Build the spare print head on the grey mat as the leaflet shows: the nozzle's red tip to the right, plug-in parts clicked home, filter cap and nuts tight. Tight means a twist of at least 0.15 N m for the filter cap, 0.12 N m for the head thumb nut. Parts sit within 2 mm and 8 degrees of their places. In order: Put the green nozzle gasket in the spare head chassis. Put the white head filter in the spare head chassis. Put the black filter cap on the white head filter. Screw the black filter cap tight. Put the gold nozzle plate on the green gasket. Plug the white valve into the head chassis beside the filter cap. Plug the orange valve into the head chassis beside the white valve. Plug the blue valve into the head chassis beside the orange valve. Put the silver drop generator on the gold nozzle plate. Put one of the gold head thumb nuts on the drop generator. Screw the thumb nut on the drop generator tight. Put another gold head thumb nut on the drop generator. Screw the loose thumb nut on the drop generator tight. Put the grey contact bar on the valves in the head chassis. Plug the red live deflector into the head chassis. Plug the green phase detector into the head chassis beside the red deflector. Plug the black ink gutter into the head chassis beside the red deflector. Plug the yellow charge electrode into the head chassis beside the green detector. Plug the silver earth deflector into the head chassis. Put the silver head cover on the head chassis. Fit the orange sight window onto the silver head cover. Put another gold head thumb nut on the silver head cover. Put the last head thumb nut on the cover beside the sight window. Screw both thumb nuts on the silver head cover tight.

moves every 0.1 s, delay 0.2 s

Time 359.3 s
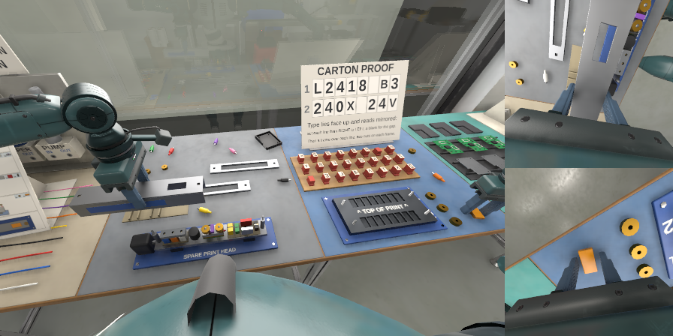C545 R664627332500600500401500515039e632546269 L440594323500600500515500401049e382534275 E492545

hold
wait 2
R500498500
R500496500500500500461
hold
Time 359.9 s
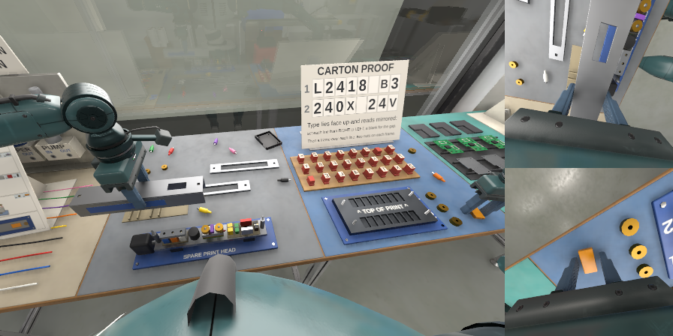C545 R663627331499600500401499514039e632546269 L440594323500600500515500401049e382533275 E492545

R500499500
hold
hold
hold
